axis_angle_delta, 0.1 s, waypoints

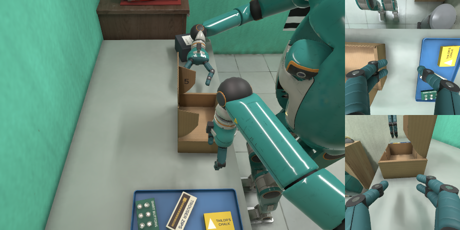R 400 -146 857, 6 93 -36, 100 -6 1, 60, tips 0 -39 145, 12 38 146, -12 38 146. L 383 217 911, 2 -2 -100, 4 100 -2, 64, tips 0 41 146, 12 -40 147, -12 -40 147. Base. Camera 514 585 1500, -1 -65 -76, -100 2 0

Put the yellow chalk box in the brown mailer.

right position: 0.0 0.0 0.0; rotation: 0.84 0.25 -0.49 0.8; gripper: 6.1; thumb: 0.0 0.0 -0.1; index: 0.0 0.1 0.0; middle: 0.0 0.0 0.0
left position: -0.1 6.2 -1.0; rotation: -0.31 0.32 0.90 0.9; gripper: 6.3; thumb: 0.0 0.1 0.1; index: 0.0 0.0 0.0; middle: 0.0 -0.1 0.0
base: 0.0 -0.1 0.0
